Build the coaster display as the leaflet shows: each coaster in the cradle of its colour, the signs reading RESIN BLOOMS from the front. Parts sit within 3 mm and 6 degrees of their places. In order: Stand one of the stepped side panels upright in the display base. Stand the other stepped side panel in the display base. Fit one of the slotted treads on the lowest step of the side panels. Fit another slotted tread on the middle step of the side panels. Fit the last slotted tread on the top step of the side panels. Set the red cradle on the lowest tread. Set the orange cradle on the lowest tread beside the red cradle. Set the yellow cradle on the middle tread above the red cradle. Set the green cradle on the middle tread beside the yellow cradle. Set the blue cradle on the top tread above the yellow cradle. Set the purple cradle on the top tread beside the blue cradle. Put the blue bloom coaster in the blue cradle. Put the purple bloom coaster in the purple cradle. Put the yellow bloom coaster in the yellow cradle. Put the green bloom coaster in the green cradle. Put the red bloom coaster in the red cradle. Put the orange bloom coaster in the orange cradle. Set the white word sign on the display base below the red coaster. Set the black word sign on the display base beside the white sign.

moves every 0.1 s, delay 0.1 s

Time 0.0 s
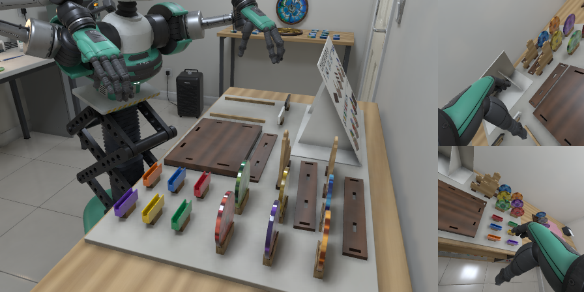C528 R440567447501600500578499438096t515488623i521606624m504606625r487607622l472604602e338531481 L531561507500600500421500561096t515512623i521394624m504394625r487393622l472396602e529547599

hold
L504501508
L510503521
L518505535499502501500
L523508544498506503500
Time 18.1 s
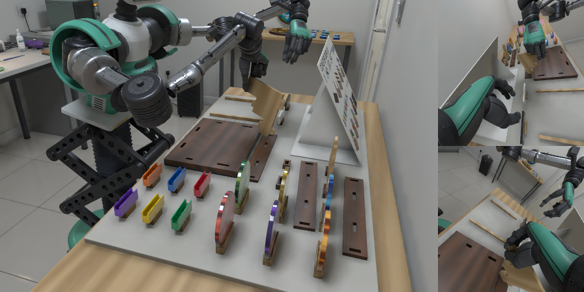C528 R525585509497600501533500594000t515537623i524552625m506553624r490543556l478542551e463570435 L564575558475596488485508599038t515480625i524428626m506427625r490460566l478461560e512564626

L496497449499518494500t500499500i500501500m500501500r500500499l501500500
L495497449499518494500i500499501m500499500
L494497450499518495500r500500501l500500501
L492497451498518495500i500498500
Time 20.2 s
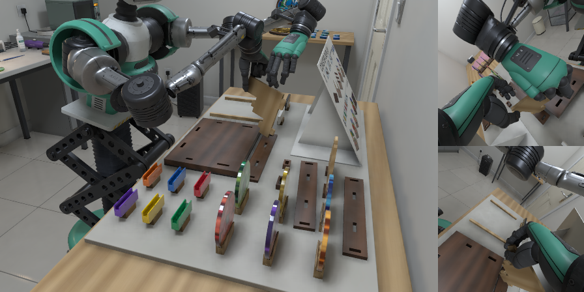C528 R525585509497600501533500594000t515537623i524552625m506553624r490543556l478542551e463570435 L546576493494600496563507577034t515478624i524428625m506429625r490460566l479461559e518557572

L500501500
L500507499500502498500
L500514498501504496500
L499517498
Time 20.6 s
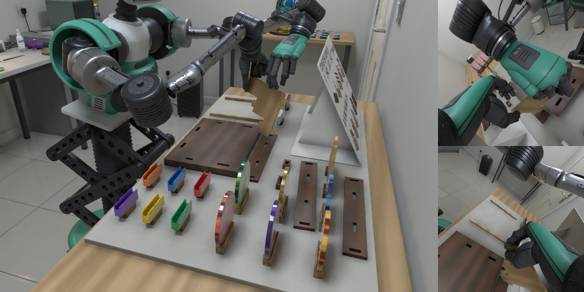C528 R525585509497600501533500594000t514538623i523552624m507554625r490543556l478542551e463570435 L546578493496600496565505576034t515478624i524428625m506429625r490460566l479461559e518557572

L499517498
L500517500
Rt500516494m499493497 L500516500
L499509500
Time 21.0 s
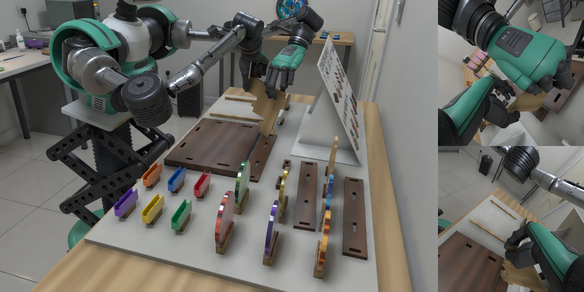C528 R525585509497600501533500594000t514538623i523552624m507554625r490543556l478542551e463570435 L546585493498600497566504575034t515478624i524428625m506429625r490460566l479461559e518561572

hold
hold
L500500500
Lt500497500i500503500m500503500
Lt500495500i500505500m500505500
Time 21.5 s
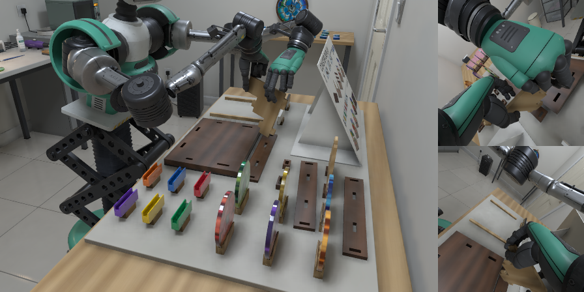C528 R525585509497600501533500594000t514538623i523552624m506554625r490543556l478542551e463570435 L545587493498600497566504575034t515478624i524429625m506429625r490460566l479461559e518562573

Lt500495500
Lt500495500i500505500m500505500
Lt500496500i500505500m500505500
Lt500496500i500505500m500505500
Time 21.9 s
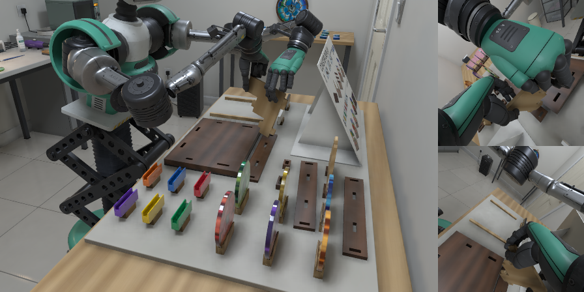C528 R525585509497600501533500594000t514538623i523552624m506554625r490543556l478542551e463570435 L545587493497600497566504575022t515472624i524434625m506435625r490460566l479461559e518562573

Lt500496500i500505500m500505500
Rt501515494m499492496 Lt500496500i500505500m500505500
Lt500496500i500505500m500505500
Lt500496500i500505500m500505500
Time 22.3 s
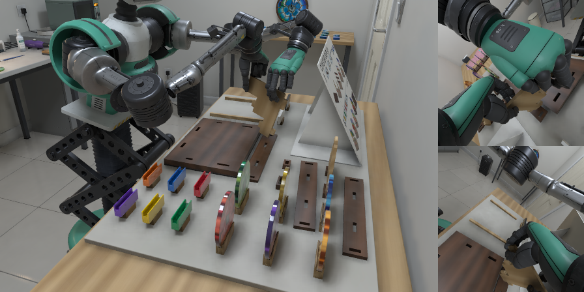C528 R525585509497600501533500594000t514538623i523552624m506554625r490543556l478542551e463570435 L545587493497600497566504575011t515467624i524441626m506441625r490460566l479461559e518562573

Lt500496500i500505500m500505500
Lt499495500i500506500m500505500
Lt500498499i500501499m500501499
Lt501490497i499504498m500503498r500500499l500500499
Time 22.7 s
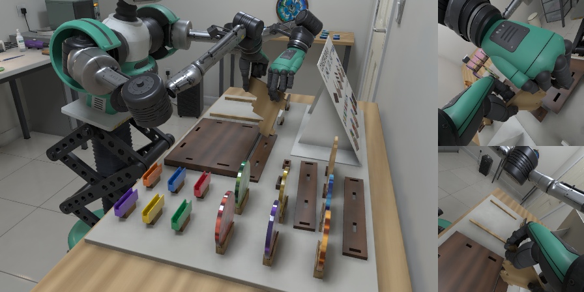C528 R525585509497600501533500594000t514538623i523552624m505554625r490543556l478542551e463570435 L545586493497600497566504575005t515465625i524445626m506446626r490460566l479461559e518562573

Lt502483493i498507496m500506496r500500497l500500497
Lt502479492i498510496m499509495
Lr500500497
L500499500m499509495r500500497l501499498
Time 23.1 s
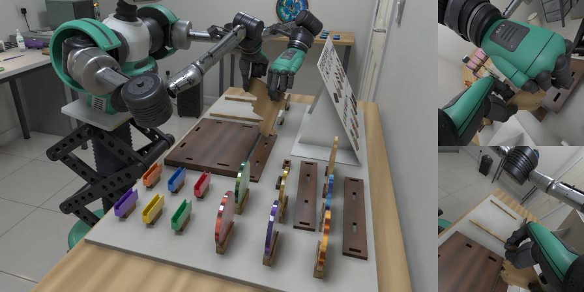C528 R525585509497600501533500594000t514538623i523552624m505553625r490543556l478542551e463570435 L545587493497600497566504575003t516463624i524445625m506445625r490460563l479461557e518562573

Rt501512496i498494497m500493497 Li497510496l501499498
Rt501509497i499495498m501495498 Lr500500497l501499498
Lr500500497l500500498
Rm500495498
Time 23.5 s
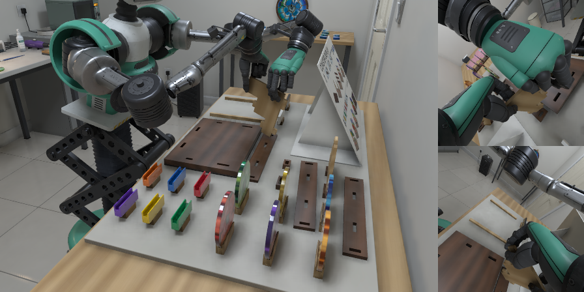C528 R525586509497600501533500594001t514537623i523552624m506553625r490543556l478542551e463570435 L546587493497600497566504575003t515463624i523445625m506445625r490460560l479460554e518562573

Rt500510497 Lr500499498l500500498
Rt500508498i499496499m500497499
Rt500503499i499499499m500499499
Rt500499500i500501500m501500500 Lm500509496r499499499l500499499
Rt500499500i500501500m500501500
Rt500498500i500502500m500502500
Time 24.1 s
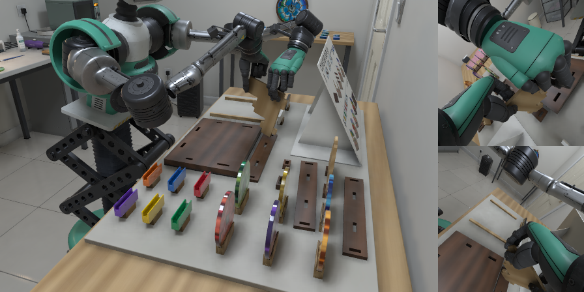C528 R525586509497600501533500594003t515535624i524553625m507554625r490543556l478542551e463570435 L546587493497600497566504575003t515463624i523445625m506445625r490459557l478459552e518562573

Rt500498500i500502500m500503500 Lr500499499l500499499
Rt500494500i500508500m500508500r500499501l500499501
Rt500488500i500514500m500513500r500500503
Rt500488501i500516501m500514501r500499505l500499504
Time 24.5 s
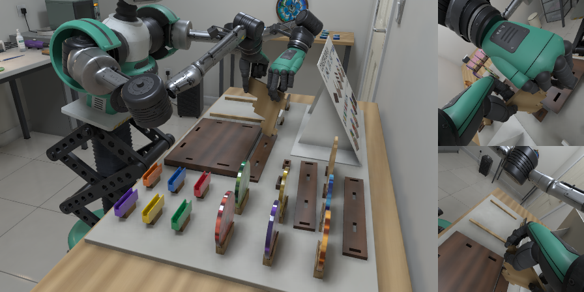C528 R525586509497600501533500594009t514533624i524556625m507558625r490543556l478542551e463570435 L546587493497600497566504575003t515463624i523445625m506445625r490458556l478458551e518562573

Rt500492501r500497505l501499503
Rm500505500r500498506l501499506
Rr500500503
Rr500501503l500499504
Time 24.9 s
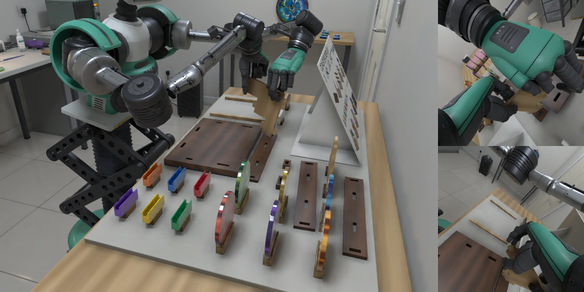C528 R525586509497600501533500594035t514521625i524572625m507572625r490540563l479540556e463570435 L546587493498600497566504575003t515463624i523445625m506445625r490458556l478458551e518562573

Rr500500502l500500502
hold
hold
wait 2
R499499501499500499500
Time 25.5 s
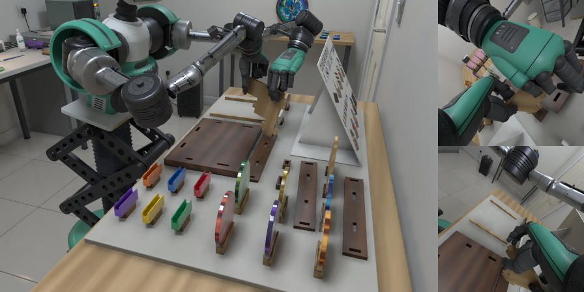C528 R525586509497600501533500594036t514521625i524572626m507572625r490541565l478539559e463570435 L546587493498600497566504575003t515463624i523445625m506445625r490458556l478458551e518562573

R497499502498501496500
R495500504496502493500
R495500503494504489500
R497499502492505485500
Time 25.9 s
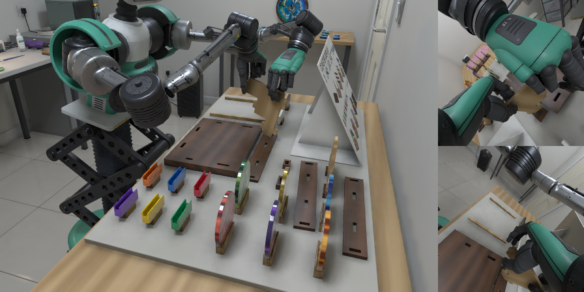C528 R524586510504600497535501594036t514521625i524572626m507572625r490541565l478539559e462570434 L546587493497600497566504575003t515463624i523445625m506445625r490458556l478458551e518562573

R498498500492505484500
R499499500492505484500
R499499500492505484500
R499499501491505484500
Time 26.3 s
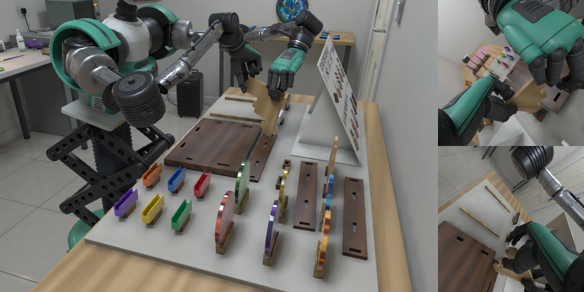C528 R525585509522596486542504591036t514521625i524572626m507572625r490541565l478539559e459568431 L546587493497600497566504575003t515463624i523445625m506445625r490458556l478458551e518562573

R499500501491505484500t501500500
R499500501491505484500
R499500501492505484500
R499500500492505484500
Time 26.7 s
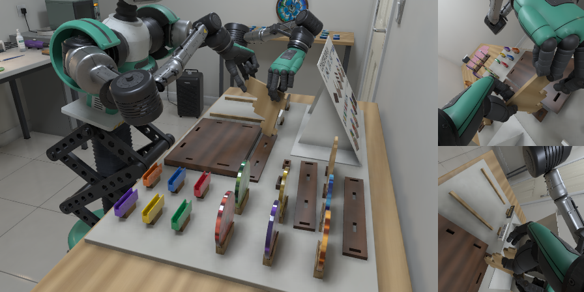C528 R525585509544585470550505586036t515521625i524572626m507572625r490541565l478539559e458566430 L546587493497600497566504575003t515463624i523445625m506445625r490458556l478458551e518562573

R499500500492505484500e501496501
R499500501491506484500
R499500501491506484500
R500500501492505485500
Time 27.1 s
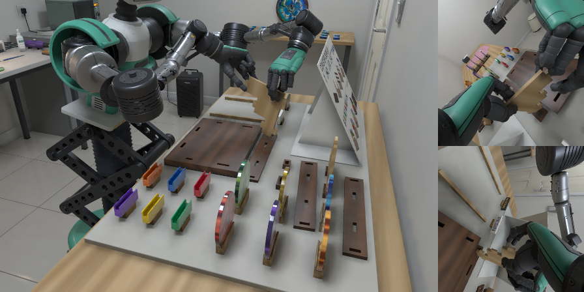C528 R526584509558569456558503581036t515521625i524572626m507572625r490541565l478539559e459565431 L546586493498600497566504575003t515463624i523445625m506445625r490458556l478458551e518562573

R500500501492504485500
R500500500493504486500
R500500501495503491500
R500500500498502496500
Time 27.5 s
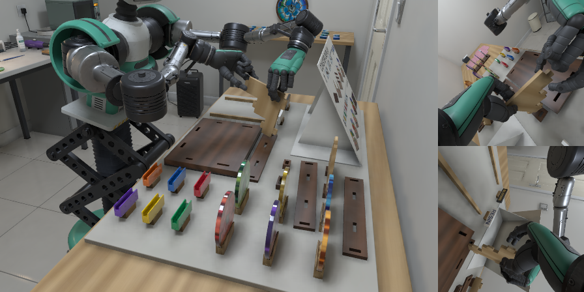C528 R526584508567551446563500577036t515521625i524572626m507572625r490541565l478539559e462566433 L546587493497600497566504575003t515463624i523445625m506445625r490458556l478458551e518562573

R500500500499501498500
hold
hold
R503503498499500499500t500504500i500497500m500498500
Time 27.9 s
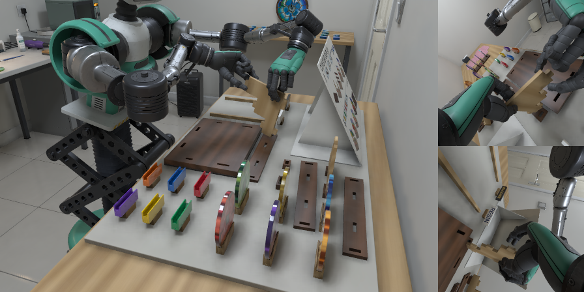C528 R526584508567548444564499577036t515521625i524572626m507572625r490541565l478539559e463567434 L546587493498600497566504575003t515463624i523445625m506445625r490458556l478458551e518562573

R506505495497500499500t500506500i500495500m500495500
R507506494t500506500i500495500
R505504496t500506500i500494500m500495500
R502502498t500505500i500494500m500495500
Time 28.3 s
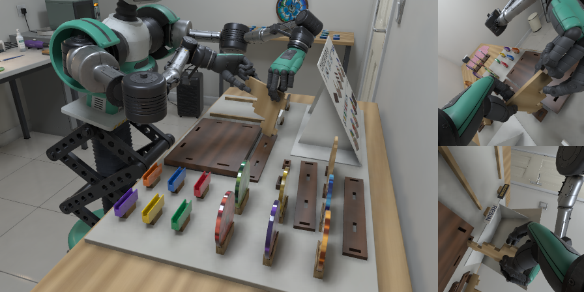C528 R529586506568546443564501577025t515527625i524567626m507568625r490541565l478539559e462567434 L546587493497600497566504575003t515463624i523445625m506445625r490458556l478458551e518562573

Rt500505500i500494500m500495500
Rt500505500i500494500m500495500
Rt500505500i500494500m500495500
Rt500505500i500494500m500495500
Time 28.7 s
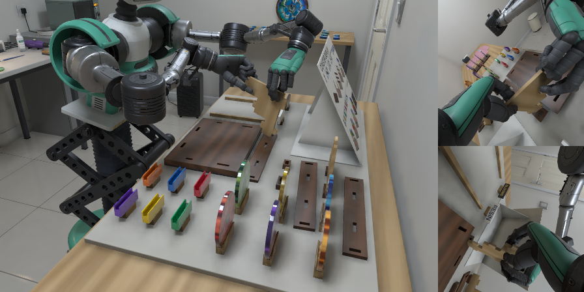C528 R529586506568546443564501577013t515533625i524560626m507562625r490541565l478539559e461568433 L546587493498600497566504575003t515463624i523445625m506445625r490458556l478458551e518562573

Rt499506499i500494499m500495500
Rt499506499i500494499m500495500 Lt503481493m499510495r500499500
Rt500501499i500499499m500495500
Rt500502500i499498500m499500500
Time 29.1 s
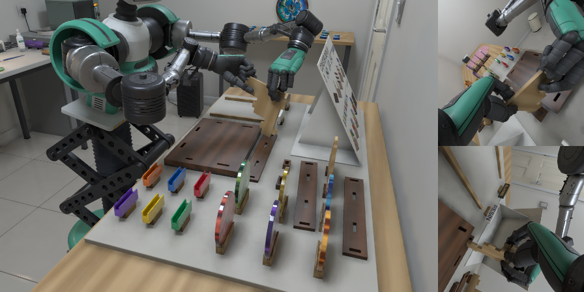C528 R529586506568546443564501577005t515536625i524556626m507557625r490541565l478539559e461568433 L546587493497600497566504575003t515463624i523445625m506446625r490458556l478458551e518562573

Rt501510497i498495498m499497498
Rt501518494i498492497m499495497r500500497l501500498
Rt502523491i498489495m499491495
Rt502521492l501500497
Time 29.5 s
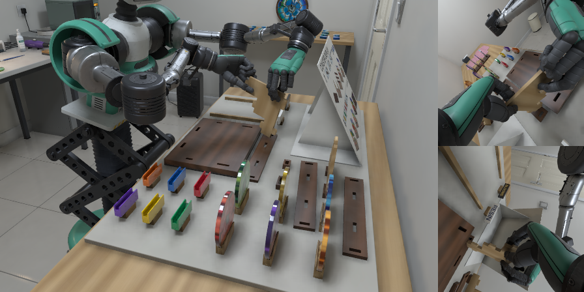C528 R529586506568546443564501577004t515537625i524555626m506556625r490541565l479539559e461568433 L546587493497600497566504575003t516463624i523445625m506446625r490457556l478458551e518562573

Rr500500497
Rl500500498 Lt502486495i499507497m500507496
Rm500492496r500500497l500500498 L500498500t501495499i500503499m500502499
Lt500501500i500499500m500499500
Rr500500497l500501498 Lt500501500i499499500
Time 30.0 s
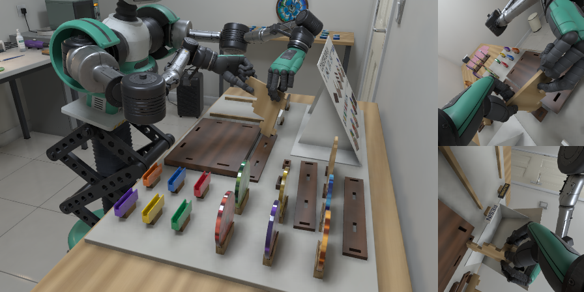C528 R529586506568546443564501577003t515537625i524555625m505556625r490541561l479540555e461568433 L546586493497600497566504575004t516464624i524445625m506445625r490457556l478458551e518562573

Lt500501500i499498500m500498500
Rr500501497l500501498 Lt500502500i500498500m500498500
L499498500t500505500i500494500m500493500r500501501l500501501
L500493500t500511500i500489500m500488500r500502504
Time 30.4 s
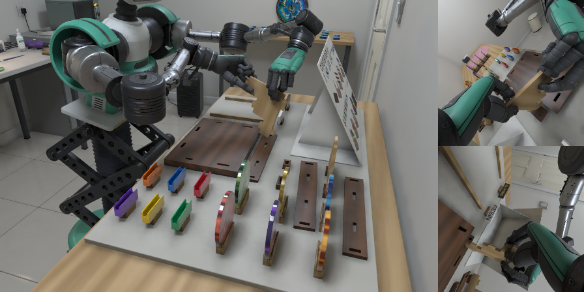C528 R529586506568546443564501577003t515537625i524554625m506556625r490541558l479541553e461568433 L546586493497600497566504575008t516466625i523442625m506443625r490457556l478458551e518562573

Rr499501499l500501499 L500487500t499514500i500485500m500484500l500501504
R500499500 L500480501r500501507l501503505
L500476503l501502506
L502472511500499500500t500502500r500501504e501484506
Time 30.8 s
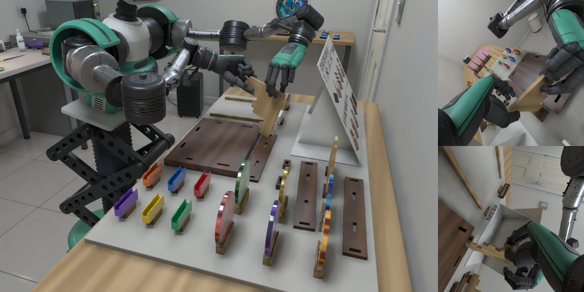C528 R529586506568546443564501577003t515537625i524554625m506556625r490542556l478542551e461568433 L546582493497600497566504575036t515479625i523428625m506428625r490459561l478460554e518559572

L503472520500497501500r500500502l500500503
L505474533500491503500r500500502
L507478542501485505500
L508484548501481506500
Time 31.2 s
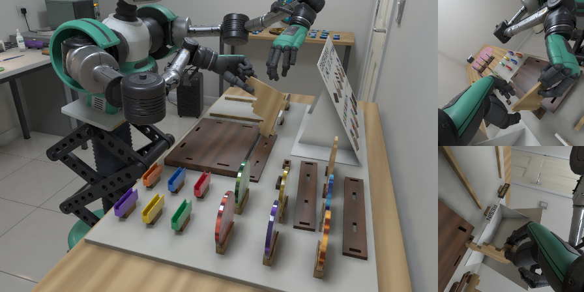C528 R529586506568546443564501577003t515537625i524554625m506556625r490542556l478542551e461568433 L547572498497600497564504577040t515481625i523426625m506426625r490460565l478461559e519555578

L508490550501480506500e501507552
L507495551501481506500e497508553
L507498551501481507500e493508550
L508502550501481507500e490509547
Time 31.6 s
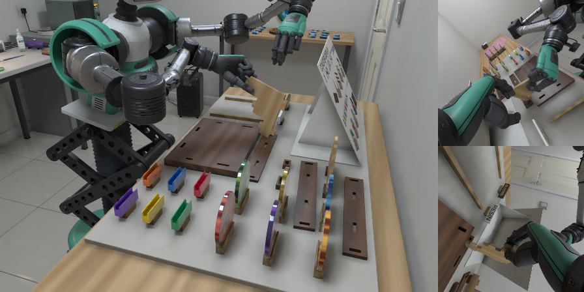C528 R529586506568546443564501577003t515537625i524554625m506556625r490542556l478542551e461568433 L550566518490599496541507591040t515481625i523426625m506426625r490460566l478461559e520558599

L508503550501481506500e487508546
L508505551501481506500e484507545
R500499500500501499500 L508505551501481506500
L507507550501481506500
